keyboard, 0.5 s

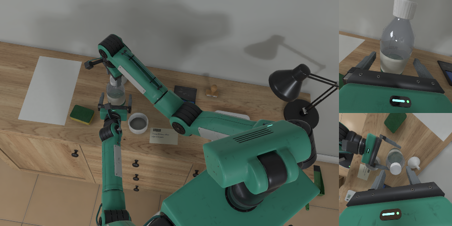R -132 1219 763, -2 100 2, -58 -2 82, 60. L -128 1355 750, 3 27 96, 100 1 -3, 110. Camera 1456, 7 89 45, 100 -8 0

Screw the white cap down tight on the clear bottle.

R> d31 r41 s23 i9 j12 L> d12 r7 s71
